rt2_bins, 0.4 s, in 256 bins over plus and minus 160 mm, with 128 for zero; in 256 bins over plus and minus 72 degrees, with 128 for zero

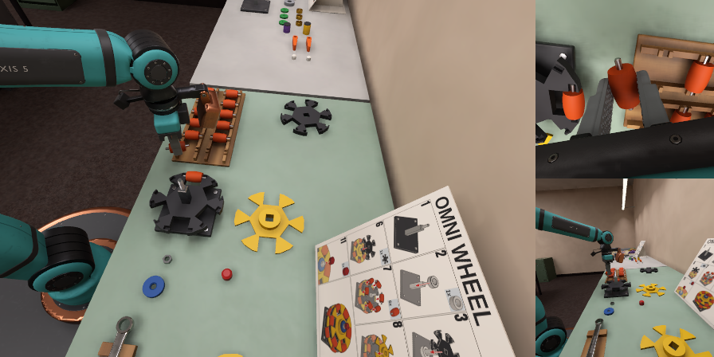R 380 209 82, 0 0 -100, -28 96 0, 26. Camera 590 -260 581, 3 60 -80, 100 2 5

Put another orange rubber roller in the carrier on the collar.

0 124 98 132 128 128 156 255
